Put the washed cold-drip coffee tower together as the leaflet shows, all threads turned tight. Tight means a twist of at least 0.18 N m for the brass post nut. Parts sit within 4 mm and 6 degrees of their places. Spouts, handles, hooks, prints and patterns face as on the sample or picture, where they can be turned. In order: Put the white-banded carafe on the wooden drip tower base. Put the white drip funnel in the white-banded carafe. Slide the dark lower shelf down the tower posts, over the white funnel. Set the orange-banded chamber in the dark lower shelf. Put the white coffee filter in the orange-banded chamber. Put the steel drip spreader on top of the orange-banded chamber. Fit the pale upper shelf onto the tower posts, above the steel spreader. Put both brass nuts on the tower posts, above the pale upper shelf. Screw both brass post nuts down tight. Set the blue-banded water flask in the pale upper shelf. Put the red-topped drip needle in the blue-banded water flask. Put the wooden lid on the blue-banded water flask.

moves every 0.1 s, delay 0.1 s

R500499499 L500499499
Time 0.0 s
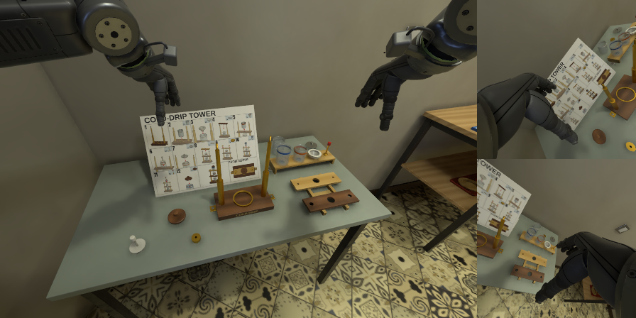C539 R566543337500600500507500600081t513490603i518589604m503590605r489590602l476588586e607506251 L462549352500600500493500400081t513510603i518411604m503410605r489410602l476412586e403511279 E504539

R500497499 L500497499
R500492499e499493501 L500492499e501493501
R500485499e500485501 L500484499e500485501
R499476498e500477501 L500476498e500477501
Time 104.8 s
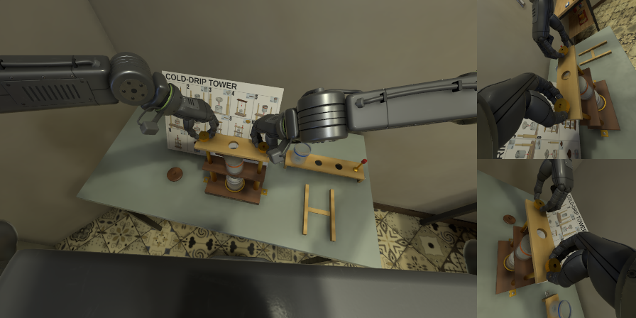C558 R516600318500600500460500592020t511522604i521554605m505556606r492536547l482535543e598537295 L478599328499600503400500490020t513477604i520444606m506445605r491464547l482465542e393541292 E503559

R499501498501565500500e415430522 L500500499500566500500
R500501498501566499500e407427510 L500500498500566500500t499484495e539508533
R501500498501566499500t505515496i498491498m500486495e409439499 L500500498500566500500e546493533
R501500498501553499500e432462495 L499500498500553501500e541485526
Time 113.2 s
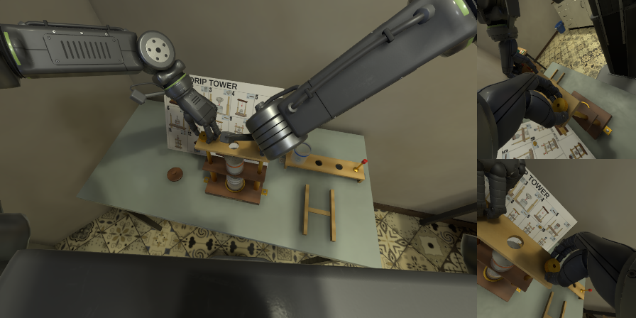C558 R517599318501600499491501600029t512519605i520560605m505560605r491536547l482535543e578508293 L479600328498600500403498523028t514479604i520439605m505438606r492465547l482465543e400532296 E503559

R502500499501440501500i500501500m500501500r500500501l500499502e573546487 L502498498501440499500
R503500500501448501500m500501500r500499503e554537486 L502498498501448498500e502465486
R502500500501453501500t501499500i500501500r500497504l501498505e534523487 L501498497500455498500t500502500i500501500r500500502l500501502e506473493
R501500500500457501500m500501500r500499505l500499503 L501498497500458499500t499502500i501500500r500501505l501502503
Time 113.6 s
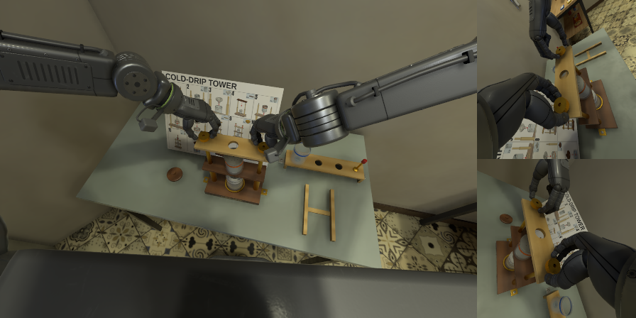C558 R517599318501600499437501577032t512517604i520561605m505561605r491535549l481535545e598520288 L478600328499600500407499464030t514481604i519438605m505438606r492465547l482465543e398521290 E503558

R500499500500459501500e499489494 L501498498500459499500t499502500r500501504l501502505
R499498502501461501500r500500502l500500501e501500499 L500498500501459499500
R498498502501459501500r500500502l500500501e514532504 L500499501501457499500r500500502l500500503
R499499501501452501500e518561510 L501499501501450500500
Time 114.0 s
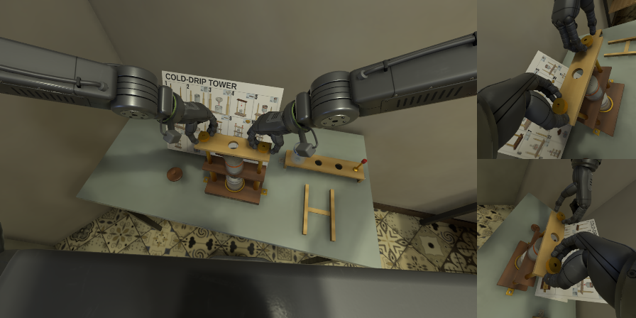C558 R517599319502600500406501533033t513517604i520562605m505562605r492534553l481534548e600521287 L479599327500600499439499421032t513483604i520438605m505438606r492466552l482467548e399523292 E503559

R501500499499443501500r500500502l500500501 L502499501501443500500r500500502
R502499498499436501500 L502498500501437500500t500501500r500500502l500500501e547492531
R501498497499436502500l501500501 L501499499501437500500e562475528
R499498497499453502500 L500499499502454501500r500500502
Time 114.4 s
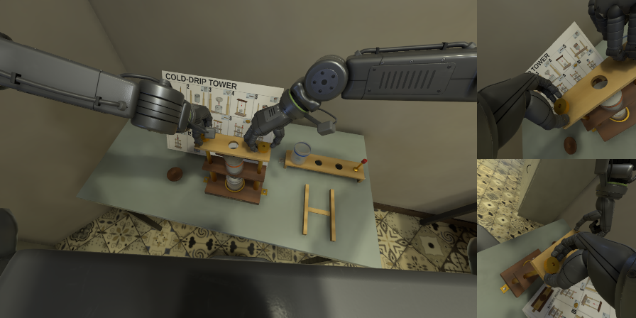C558 R517599319502600500404502473033t513517604i520562605m505562605r492534555l481534549e599540293 L478599327501600498496498400033t513483604i520438605m505438606r492466554l482467549e411521300 E503559

Le533484510
hold
R499499498501498500500l500499501 L499499498
hold
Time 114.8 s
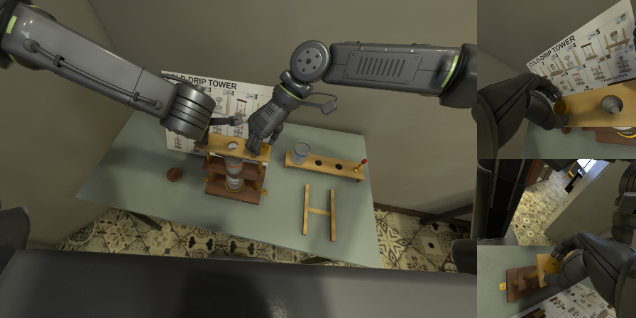C558 R517599318500600500417500445033t513517604i520562605m505562605r492534555l482534549e596542296 L479599328500600500526500403033t513483604i520438605m505438606r492466556l482467550e419517303 E503559

hold
R500500500t500505500i500495500m500495500 L500500499499500500500t500495500i500505500m500506499e502496499
R500500500500503500500t500510500i500489500m500489500 L499500499499502500500t500490500i500510500m500512499e502494497
R500500499500514500500t500502500i500499500m500499500 L499500499500514500500t500493501i500506501m501506500e491495493
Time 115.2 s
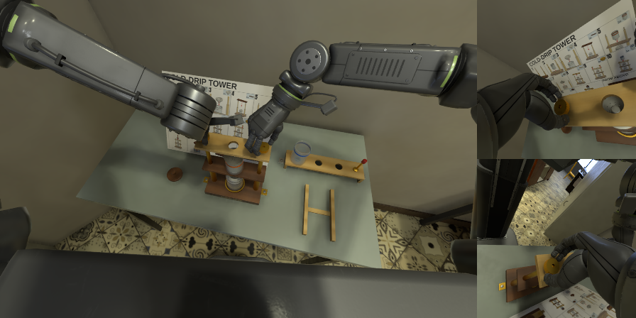C558 R517599318500600500417500444029t513519604i520559605m505560605r492534555l482533550e597542296 L479599328500600500526500403029t513482604i520440605m505440605r492466556l482467550e420516302 E503559

R500500498501529500500t501508499i499498499m500498499r500500499l500500499 L499500498500528500500t500496499i499500499m500500499r500500499
R500500499501544500500t502514496i499496498m500496497r500500497l501500498 L500500498500544499500t500490497i499501499m500501498r500500498l500500498e451522483
R499500499501554500500t502517495i499492498m500493497 L500500498499554499500t501484495i499505498m500505497r500500497l501500498e439538478
R499499499500555500500t502514496l501501498 L499499499500556499500t500486496m500507498e440541475
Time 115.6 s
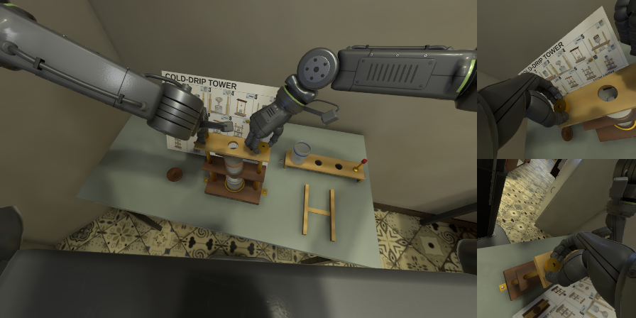C558 R517600319501600501402501478022t512523604i520558605m505557604r492534554l482533549e602537291 L479599327500600499490499400022t514477604i520443605m505443604r492466554l482467549e407520298 E503559

R499499498500552501500t502514496i498490498m500493498r500500498l501500498 L498499500501553499500t500485496i499508498m500510497r500500498l501499498e453536476
R499499497499550501500t502515496r500500498e501476492 L498499500501551499500i499509498r500500498l500500498
R499499497499550501500r500500498l500500498e503503498 L499500500500551499500t499486496r500500498e483507486
R499499498500552501500 L499499500500552499500t498486496r500500498l500500498e490505492
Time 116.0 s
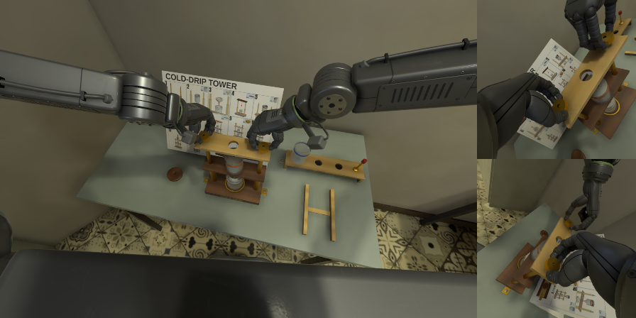C558 R517600318502600500408502539021t510523604i520556605m505556604r492533552l483533547e604528287 L479599327499600499433498426020t515476604i520443605m505443605r492466552l483467546e395528291 E503559

R499499499502553501500t506515496i499492498r500500498l500500498 L499499500500552498500
R499499500502554501500 L499499500501552498500r500500498l500499498
R498499500501556501500e470501524 L500499500500555498500
R498499499501559501500i499491497m499492497r500501498l500501499e450479527 L500499500500559498500
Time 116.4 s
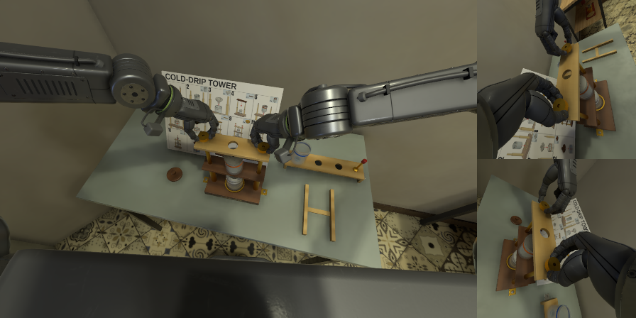C558 R517600318501600500448501586021t511524604i520557605m505557605r492533550l482533545e599532292 L478599328498600500402498479020t515476604i520444605m505443605r492467550l482466544e394534292 E503559

R498499499501562500500e431457525 L500499500499562498500t497485495r499499499l500499499
R499499500501564499500e418444517 L499499499499563498500
R499499500501564498500e411442507 L500499499499564498500e538512532
R500498500501564498500e410447496 L500499499498564498500e546496532
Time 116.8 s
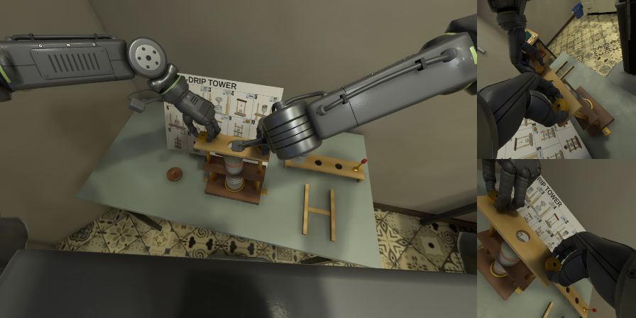C558 R517600318499600499527501596020t511524604i520557605m504556604r492534548l482534544e575516299 L478599328499600501418499557020t514476604i520444605m505443605r491466548l482465543e402540301 E503559

R500498499501551498500e429461491 L501499499498551499500i499508498r500499499e542487525
R500498499501531499500 L501498499499530500500
hold
Lt499490498i499504499m500507498r500499499
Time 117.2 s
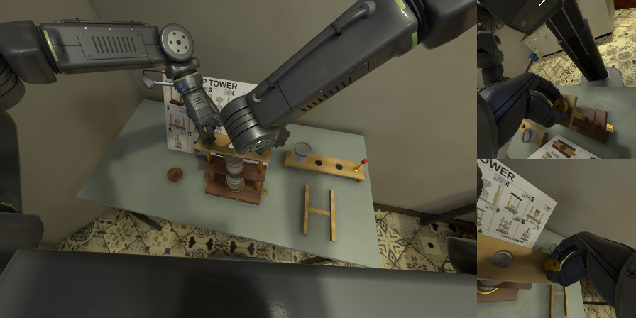C558 R517600318500600501566500575021t511523604i520557605m504556604r492534548l482534544e557506296 L479600327500600499450501587020t512477604i520445605m505443605r492465548l482465543e413537306 E503559

Rt505516495m500494498r500501499l500501499 L501499499500501500500
Lr500499499
Lt499490497
R500499499500501500500t503511497i499494499m500495499 Lt499493498i500503499m500505498
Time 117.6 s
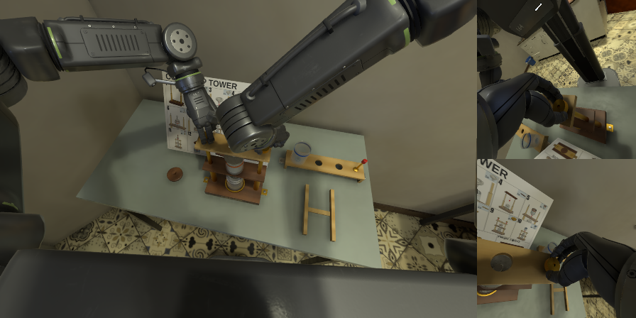C558 R517600318500600500567500574021t512523604i520557605m504556604r492535547l482535543e557506296 L479600327500600499452501587021t512477605i520444605m505443605r492464547l482465543e413537307 E503559

Rt501503500i500498500m500499500e496497498 Lt500498500i500501500m500501500
R500499500500495500500t500499500i500501500m500501500e496493495 L501499499500495500500t500501500i500499500m500499500e500494499
R500499500500475500500t500498500e509490492 L500499499500475500500t500501500i500499500m500498500e486492490
R500499499500453500500t500498500i500502500m500502500e536499496 L500499499500453501500t500502500i500498500m500498500
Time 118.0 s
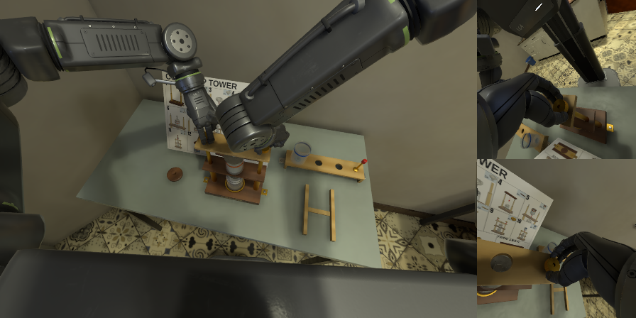C558 R517599318500600500561500580024t511521604i520558605m504557605r492535547l482535543e557504295 L479599327500600499444500583024t513479605i520443605m505442605r492464547l482465543e412536306 E503559

R501499498500438500500t500498500i500503500m500502500e560511497 L500499499500438501500t500502500i500497500m500498500
R501500498500433500500t500498500i500503500m500503500e572518495 L501499499500433500500t500505500i500495500m500496500r500500501l500500501
R502500498500431500500t500498500i500501500m500502500e582531491 L501499499501431500500t500504500i499496500r500500503e465489468
R502499498500433500500e582541487 L502499499501433500500r500501503l500502504
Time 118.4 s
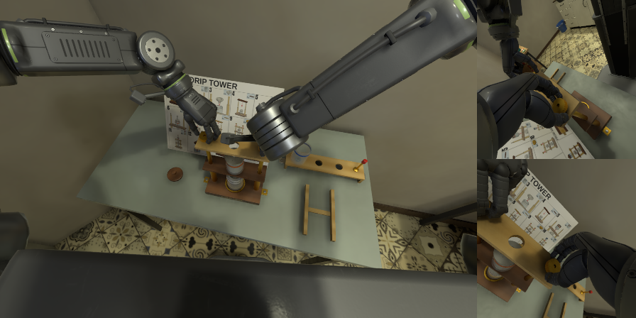C558 R516600318501600499489501599029t511519604i520561605m504560605r492535547l482535543e579509293 L478600328498600500402498521032t512482605i520438605m505437606r492464548l482465544e400531296 E503559

R502499498501442501500t501498500i500501500r500499502l500499501e570542485 L502498498501442499500m500500499r500502505l500501503
R502499499501452501500m501501500r500499505l500499503e550533486 L502498498500452498500m500501500r500501503l501502505e510456488
R502500500501459501500 L501498497500460498500m500501500r500499503e514463493
R501500500500462501500m501501500l501499505e510498491 L500499497500463499500i501501500r500500503e507483497
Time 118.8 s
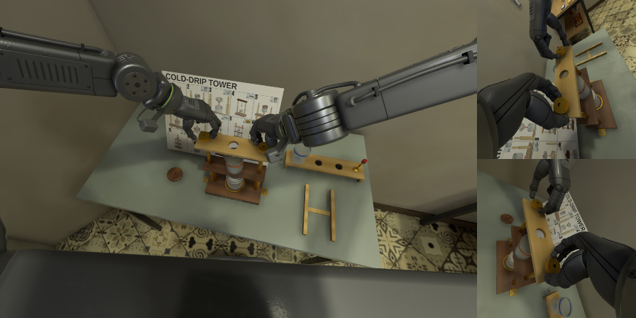C558 R517599318501600500437501578031t512517604i520561605m505561605r492534550l482534545e597519289 L478600328499600500406499465034t512484605i519437605m505437605r492466552l482467548e399518290 E503559

R500500499500465501500m500501500r500500502l500500503 L500499498500465499500r500500502
R499498500500467501500e488479496 L500499500501465499500l500500501
R499498501501468500500r500500502l500500501e498499501 L500498501501466500500r500501501
R498498502501465500500l500500501e516536506 L500498501501463500500
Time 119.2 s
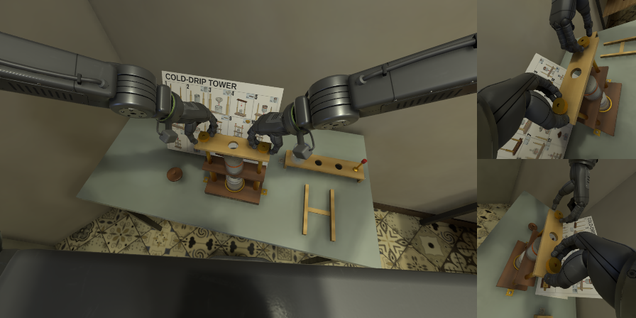C558 R517600318501600499410501545032t512517604i520562605m505562605r492534553l482534548e596515287 L478600327500600499429499430033t512484605i520438605m505438605r492465554l482467550e399521291 E503559

R500500500500454500500r500500502l501499502e526569511 L501499500501454500500
R502500498499443501500 L503499500501443500500
R503499498499434501500 L503499500501436500500e549492532
R501499497499436502500 L501499499501438500500e562477528
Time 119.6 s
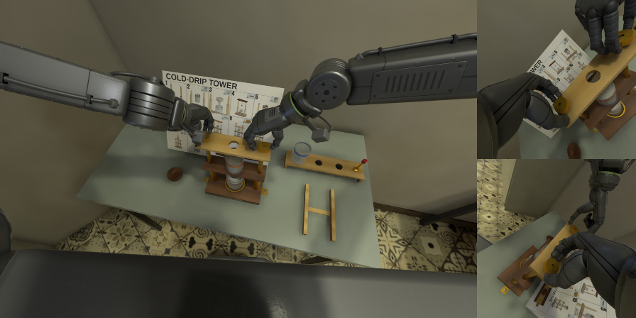C558 R517600319502600500402502481033t512517604i520562605m505562605r492534555l482533550e601536292 L478599328500600499488499401033t512484605i520438605m505438605r492466555l482467550e407522298 E503559

R498498497499455502500 L499499499501456501500
L499498498501477501500
R499499498 L499499498
R499499498501498500500
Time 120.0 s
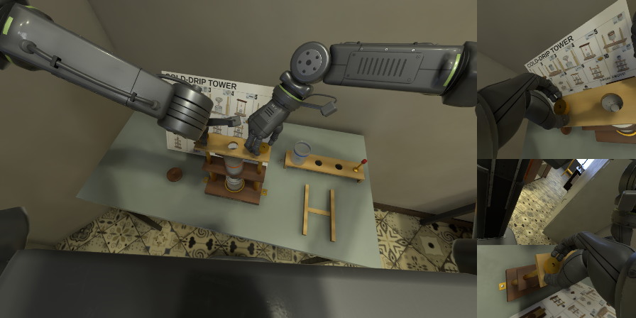C558 R517599318500600500417500445033t512517604i520562605m505562605r492534555l482533550e596541296 L479599327500600500526500403033t512484605i520438605m505438605r492466555l482467550e419517302 E503558

R500500499
hold
Lt500499500i500501500m500501500
Rt500506500i500494500m500494500 Lt500493500i500507500m500506500e503496499
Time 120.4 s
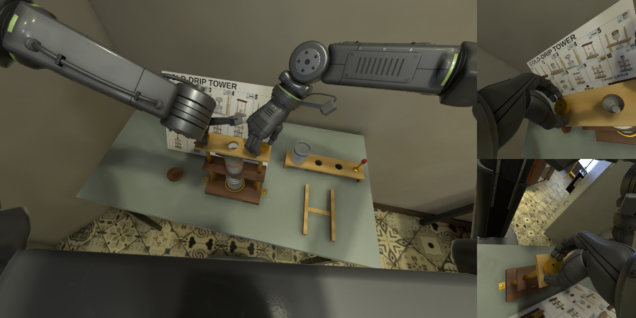C558 R517599318500600501417500444033t512517604i520562605m505562605r492534555l482533550e596541296 L479599328500600500526500404033t512484605i520438605m505438605r492466555l482467550e420517303 E503559

R500500499500501500500t500511500i500489500m500489500 Lt500488500i500511500m500511500e505493498
R500500499499509500500t500504500i499499500m500499500 L500499498500509500500t500495499i499503499m500502499
R501500499499522500500t501509498i499498499m500498499r500500498l500500498 L500499499500522500500t501491497i499503498m500502498r500500498l500500498e484497491
R500500499500538500500t502516495i498496498m500496497 L500500499500538500500t502485495i498506497m500504497e461513486
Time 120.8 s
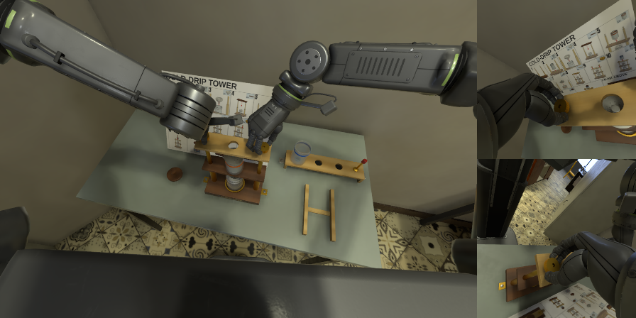C558 R517599318500600500414500449024t512521605i520557605m505557605r492534555l482533550e598540295 L479599327500600499521500402023t512479605i520443606m505444605r492466555l482467550e418515301 E503559

R500500499501551500500t502516495i499493498m500493497r500500497e520475480 L500500499500551499500t501483495i499508498m500506498r500500497l501500498e441534480
R499499499501555500500t502516495i499490498m500491497l501500498 L499499499500555499500m500506498l501499498e438545477
R499499499500552501500r500500498 L498499499501553499500m500507498r500500498e448541476
R499499498500548501500m500493498r500500498l501500498e494458490 L499499500501549499500i499508498r500500498l500500498e464527479
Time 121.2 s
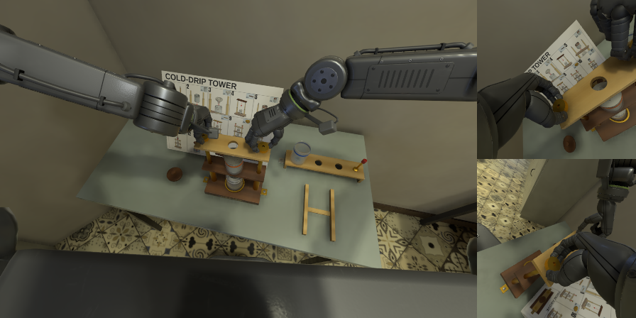C558 R517600319502600501400502504021t512523604i520556605m505556604r492534552l483533548e603530289 L479600327500600499464499407021t513477604i520444605m505443604r492466552l483467547e400526295 E503559

R500499497499546501500r500500498l500500498e498482495 L499500500500547499500r500500498l500500498e476518483
R500499497499547501500e503507500 L500500499500547499500
R500499499500549501500i498492498r499500498l500500498 L500499500500548499500r500500498l500500498e492509495
R500499500501552501500t506515496r499500498 L500499500501550499500e496523502
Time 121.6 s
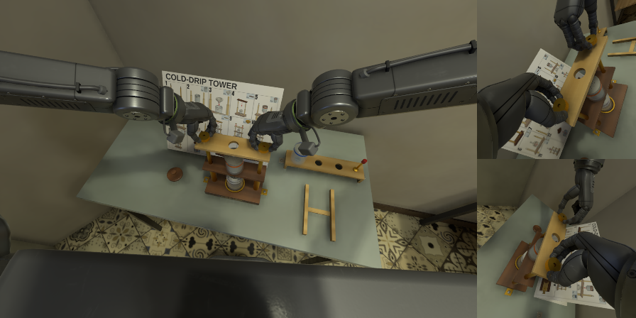C558 R517600318501600499417502556020t510524604i520556605m505557605r492534550l483533545e603527287 L479600327499600499419499441020t514476604i520444605m505443604r492466550l482467545e394531290 E503559

R499499500502555500500 L500499499500553499500
R499499500501558500500e464501526 L500499499500557499500t498485496r500499499l500499499
R499499500501561500500e446478527 L500499499499561499500
R499499499501563500500r500501499l500501499e428457523 L500499499499563499500
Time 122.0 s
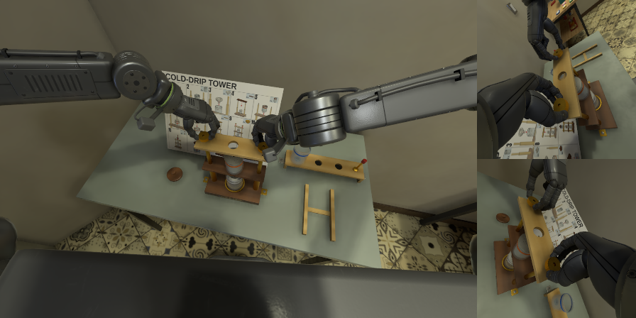C558 R517600318500600499468501595021t512524604i520556605m505557605r492533549l482533544e593527295 L478600328498600501400498500020t514476604i520444605m505443604r492466549l482466544e395540294 E503559

R499499499501564499500e415445513 L500499498498564499500
R499499500501564498500e409444502 L501499498498564499500t498486495m500508497r499499499l500499499e542503533
R500499500501562498500e412451492 L501499498499562499500e548488531
R500498500501546498500e437468490 L501498498499545499500e539483523
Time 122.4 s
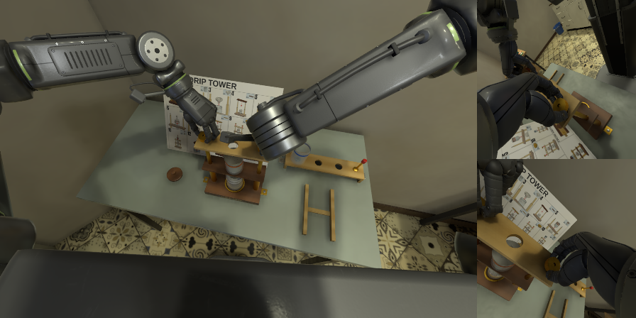C558 R517600318499600500549501587021t512523604i520556605m505556605r492534548l482534543e564509297 L479600328500600500434500575020t512476604i520444605m505443605r491465548l482465543e408541304 E503559

L501498499499525500500
hold
R500499499
hold
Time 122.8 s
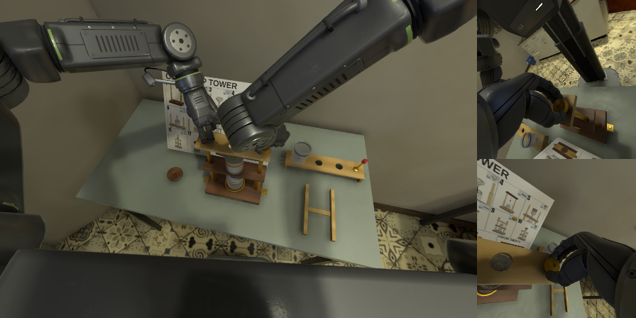C558 R517599318500600500567500575021t512523604i520556605m505556604r492534548l482534543e556505296 L479599328500600499452501588021t511477604i520444605m506443605r491465547l482465543e413538307 E503559

Rt505517495r500501499l500501499
hold
hold
L501498498
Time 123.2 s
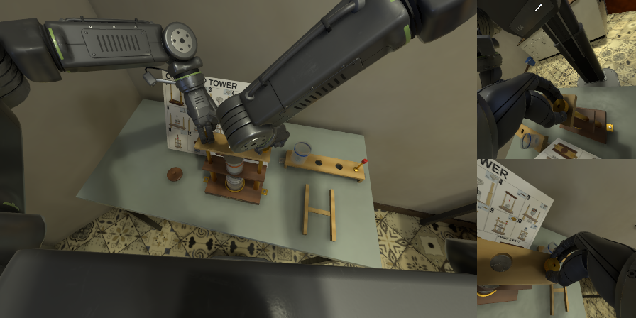C558 R517600318500600500567499574021t512523604i520556605m505556605r492535547l482535543e556505296 L479599328500600499452501588021t511477604i520444605m506443605r491465547l482465543e413538307 E503559

hold
Lt502485496i499507498r500499499
L501498499
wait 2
R500499499500501500500t502510498i499496499m500497499 Lt501491498i499504499m500505499
R500499499500497500500t500501500i500499500m500499500 L501498499501496500500t500499500i500501500m500501500e500494499
R500499500499478500500t500499500i500501500m500501500 L501498499501477500500t500501500i500499500m500499500e486492491
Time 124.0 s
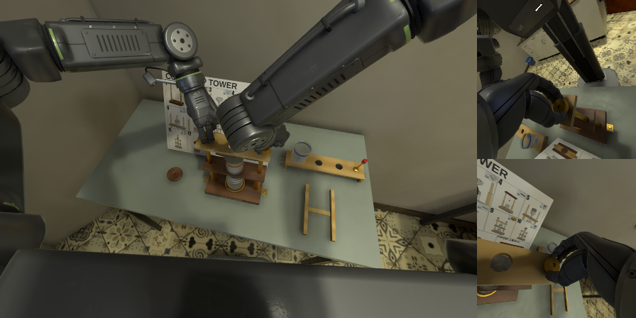C558 R517599318500600501566499575022t512522605i520556605m505556605r492535547l482535543e556505296 L479599328500600499451501587022t512478604i521444605m506443605r491464547l482465543e413538307 E503559

R500499499499455500500t500499500i500502500m500502500e535500497 L501498499501455500500t500501500i500498500m500498500
R500499498499439500500t501499500i500503500m500502500e554505495 L500499499500439500500t500502500i500498500m500498500
R501499497500433500500t500498500i500503500m500503500e569515493 L500499498500433500500t500502500i500498500m500497500
R501499497500431501500t500496499i500504500m500504500r500499503l500499502e583531491 L501499498500431500500t500504500i500497500m500496500
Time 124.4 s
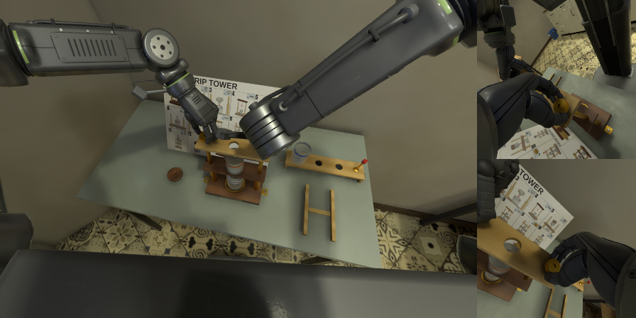C558 R517600318500600499511501599027t512520605i520559605m505559605r492535547l482535543e571506294 L479599328499600500410499543027t512480604i521441605m506440605r491464547l482465543e403534299 E503559

R502500498500432501500t500497500l500499504e586544488 L501499499500432500500e478477473
R503500500501440501500r500499506e574544485 L502499499500440499500m500499500
R503500501502448501500i500501500e553537485 L502498498500449498500i499499500m500501500r500500501l500500501e504464487
R502499500501455501500l501498503e533522487 L501498497500455498500t501501500r500502505l501502503e507472493
